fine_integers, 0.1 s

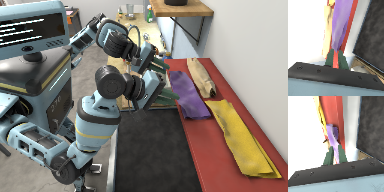R 646 -216 393, 83 28 -48, -46 -15 -88, 15. L 621 -39 391, 88 8 -47, -47 -4 -88, 15. Base. Camera 590 -599 746, -6 74 -67, 100 9 0
64574,-21561,39344,-17549,12639,-7453,1539,62118,-3877,39091,-16132,14820,-8778,1482,0,0,0

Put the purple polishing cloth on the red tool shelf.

64513,-21686,39744,-17312,12906,-7296,5539,61645,-3730,39000,-16207,14870,-8747,3782,0,2,1
